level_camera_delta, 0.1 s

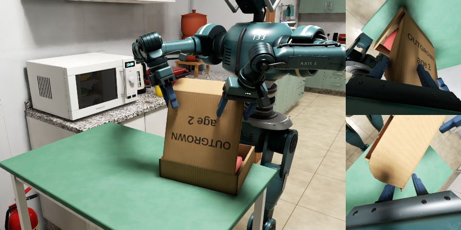R -5 278 945, 32 94 -12, 30 -23 -93, 45. L 181 284 855, -21 87 45, -98 -17 -12, 76. Base. Camera 528, 0 32 95, 100 0 0

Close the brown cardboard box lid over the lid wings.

R501501499500500500499 L499500500500500500499 B500500500
